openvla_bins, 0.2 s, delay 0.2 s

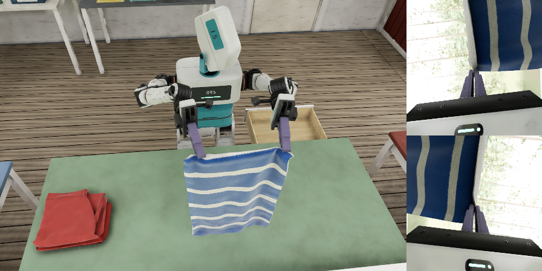R -7 58 860, 27 78 -56, 2 -59 -81, 6. L 243 41 878, -8 80 -59, -3 59 81, 4. Base. Camera 2125, 1 -66 -75

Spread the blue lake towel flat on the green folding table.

128 128 128 128 128 128 14 128 128 128 128 128 128 0 128 128 128
